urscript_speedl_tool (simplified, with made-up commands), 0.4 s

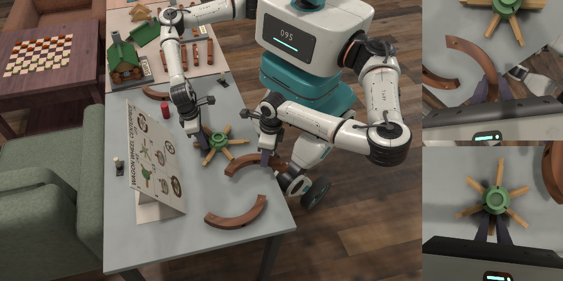R -66 892 732, 24 97 1, 4 0 -100, 19. L 146 858 622, 0 100 -1, 29 1 96, 27. Base. Camera 910, -4 77 64, 100 5 0

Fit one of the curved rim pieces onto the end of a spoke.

right: speedl(in_tool([0.003, 0.019, 0.001, 0.11, 0.02, -0.40]), a=5)
right: rq_move(255)
left: speedl(in_tool([-0.039, 0.075, 0.001, -0.02, 0.01, 0.71]), a=5)
left: rq_move(255)
set_base([0.000, 0.000, 0.000])
